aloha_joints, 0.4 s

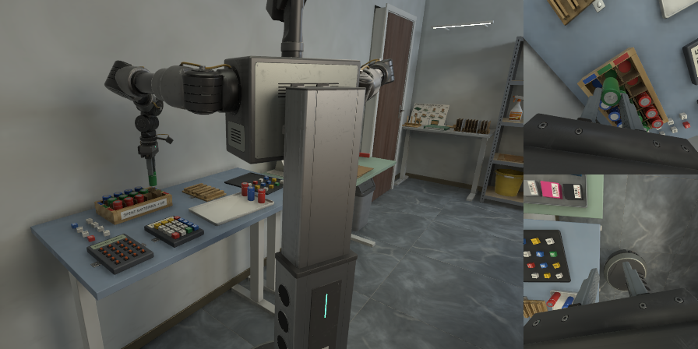R joints 111 62 -120 125 -75 1 22, 403 -400 219, 0 1 -100, -78 -63 0, 42. L joints 97 29 -124 70 -62 16 20, 618 338 151, 0 0 -100, -92 39 0, 32. Torso joints 871. Base. Camera -767 511 545, 85 -43 -30, -45 -89 1
[1.689, 0.504, -2.172, 1.225, -1.087, 0.272, 0.355, 0.29, 1.937, 1.080, -2.099, 2.190, -1.303, 0.025, 0.385, 0.38, 0.871, 0.000, 0.000, 0.000]

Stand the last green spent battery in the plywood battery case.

[1.583, 0.479, -2.176, 1.148, -1.019, 0.241, 0.332, 0.18, 1.937, 1.080, -2.099, 2.191, -1.304, 0.024, 0.385, 0.38, 0.871, 0.000, 0.000, -0.001]
